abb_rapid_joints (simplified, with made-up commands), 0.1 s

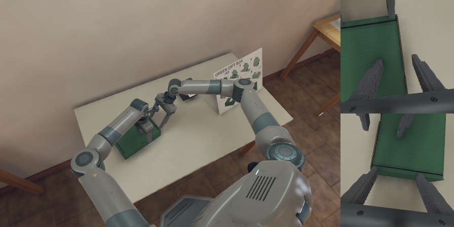R joints 66 39 -81 88 94 -62 -49, 644 -135 90, 0 49 -87, 100 0 0, 84. L joints 79 9 -97 79 87 -82 -19, 601 -31 97, -11 0 -99, -99 0 11, 63. Torso joints 769. Base. Camera 161 203 1149, 38 -35 -85, -63 -78 4
T_ROB_R: MoveAbsJ [66.1,39.4,-80.6,87.6,93.6,-62.2,-49.0], v10, fine, tool0;
T_ROB_R: g_MoveTo 83.7;
T_ROB_L: MoveAbsJ [79.3,8.7,-97.0,78.8,86.9,-81.6,-19.5], v10, fine, tool0;
T_ROB_L: g_MoveTo 62.8;
Set_torso [768.7];
Set_base [0.0,0.0,0.0];

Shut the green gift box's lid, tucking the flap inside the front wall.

T_ROB_R: MoveAbsJ [65.8,38.8,-81.4,87.0,92.5,-62.3,-48.6], v80, fine, tool0;
T_ROB_R: g_MoveTo 83.8;
T_ROB_L: MoveAbsJ [79.2,8.2,-97.3,77.6,88.0,-81.8,-20.4], v50, fine, tool0;
T_ROB_L: g_MoveTo 62.4;
Set_torso [767.4];
Set_base [-0.2,0.0,0.0];
